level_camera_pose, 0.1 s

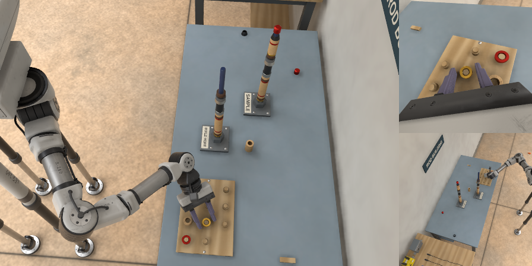R 23 1235 366, 35 68 -65, -88 1 -47, 44. Base. Camera 1267, 0 87 49, 100 0 0
R506809341535568435412501453044 B500500500

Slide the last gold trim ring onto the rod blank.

R506809341535568435412501453026
